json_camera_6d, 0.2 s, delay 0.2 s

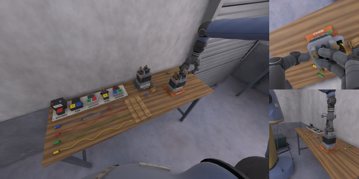R 462 -142 891, 1 68 74, -100 -2 2, 17, tips 0 -20 159, 15 19 160, -15 19 160. Base. Head -4 47. Camera 781, -1 -67 -74
{"arm": {"position": [0.462, -0.142, 0.891], "rotation": [-0.026, 0.735, -0.677, -1.000, -0.015, 0.022], "gripper": 0.017, "thumb": [0.000, -0.020, 0.159], "index": [0.015, 0.019, 0.160], "middle": [-0.015, 0.019, 0.160]}, "base": [0.000, 0.000, 0.000], "head": [-0.063, 0.829]}

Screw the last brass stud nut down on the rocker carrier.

{"arm": {"position": [0.461, -0.143, 0.892], "rotation": [0.687, 0.528, -0.499, -0.727, 0.510, -0.461], "gripper": 0.017, "thumb": [0.000, -0.020, 0.159], "index": [0.015, 0.019, 0.160], "middle": [-0.015, 0.020, 0.160]}, "base": [0.000, 0.000, 0.000], "head": [-0.060, 0.828]}
